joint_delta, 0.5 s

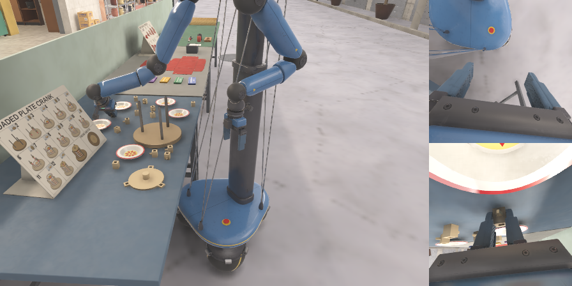R joints 14 22 55 -35 -96 117, 453 -437 22, -40 -49 -78, 78 -63 0, 22. L joints 0 -54 134 0 -80 0, 115 216 62, 0 0 -100, 0 100 0, 94. Torso joints 716. Base. Camera 776 1077 681, -47 -73 -50, -84 54 1

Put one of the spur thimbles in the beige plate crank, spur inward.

R493465634495428436494 L505499500500501495500 B500500500
